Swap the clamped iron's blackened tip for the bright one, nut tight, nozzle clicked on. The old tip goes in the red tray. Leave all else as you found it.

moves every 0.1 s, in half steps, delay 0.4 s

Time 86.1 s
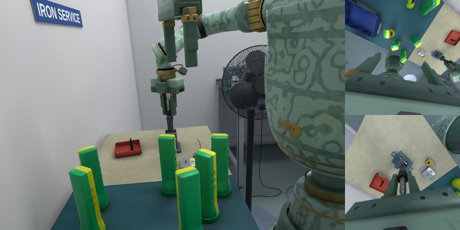C518 R490567455499600501578501437026e529493513 L501513370500600500471500596110e538456308

R497500499498610501500e497492499
R498500501500608500500
R498500501500608500500
R498500501500610500500
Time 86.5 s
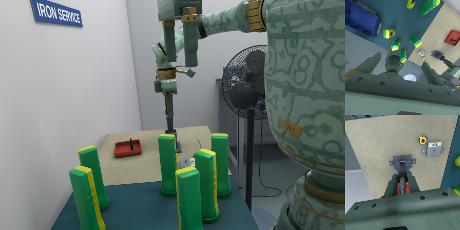C518 R491567455499600501506501400026e529493513 L501513370500600500471500596110e538456308

R498500501500610500500
R498500501500610500500
R498500501500610500500
R498500501500610500500
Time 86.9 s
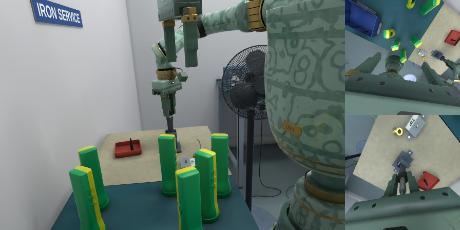C518 R490567454499600501430500428026e529492513 L501513370500600500471500596110e538456308

R500500500500608500500
R500500500500608500500
R500500500500610500500e498490501
R501500502500610500500
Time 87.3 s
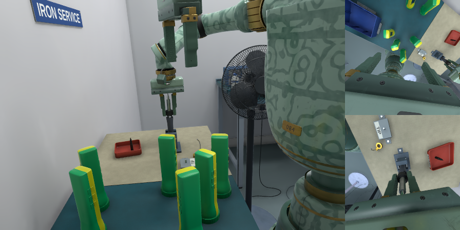C518 R490567454499600501400499504026e528492513 L501513370500600500471500596110e538456308

R501500502500610500500
R501500502500610500500
R501500502500610500500
R501500502500610500500
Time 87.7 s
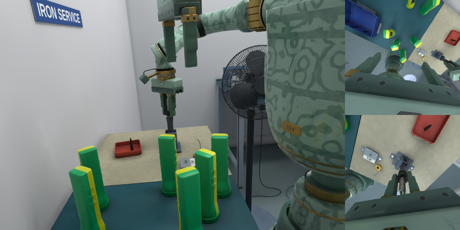C518 R490567454499600501428499570026e528492513 L501513370500600500471500596110e538456308

R501500502500608500500
R503500501500608500500
R503500501500610500500
R501500502500608500500
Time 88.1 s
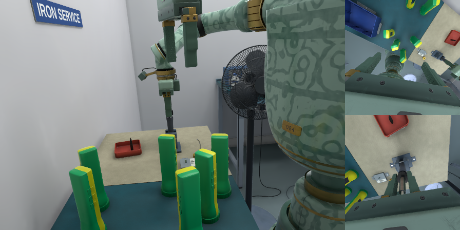C518 R490567455499600501514500599026e528491513 L501513370500600500471500596110e538456308

R501500502500598500500
R501500502500562500500e501492502
hold
hold
